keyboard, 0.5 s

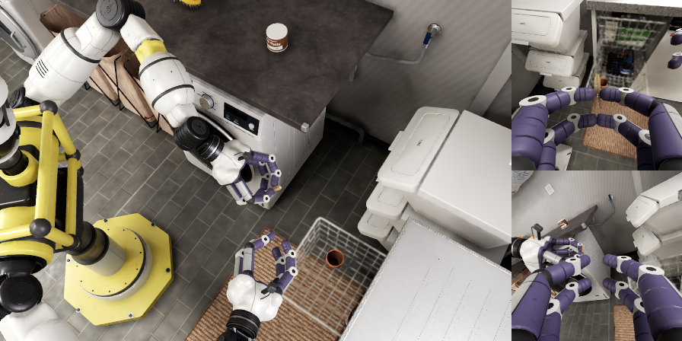R -46 1189 383, 30 29 91, 80 45 -41, 26, tips 29 -26 235, 29 26 235, -29 26 235, -29 -26 234. L -51 1250 598, 69 66 -29, -40 2 -92, 7, tips 29 17 211, 29 -16 211, -29 -11 209, -29 11 210. Camera 1644, -7 88 48, 100 8 0

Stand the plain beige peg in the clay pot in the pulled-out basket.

L> a8 f36 s96 i3 e9 l13 x7
